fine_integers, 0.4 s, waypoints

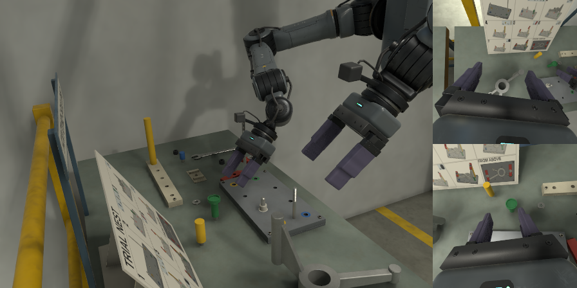R 586 -88 125, 71 10 -70, 15 -99 0, 55. L 571 246 307, 65 -17 -74, -26 -97 0, 94. Camera 919 677 587, -32 -86 -40, -92 38 -6
58570,-8765,12533,-28378,-2080,-11932,5542,57085,24604,30679,28244,-3726,10927,9400

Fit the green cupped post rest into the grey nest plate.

62001,-9878,11347,-28963,28,-12196,5797,57045,24597,30654,28238,-3730,10920,9400
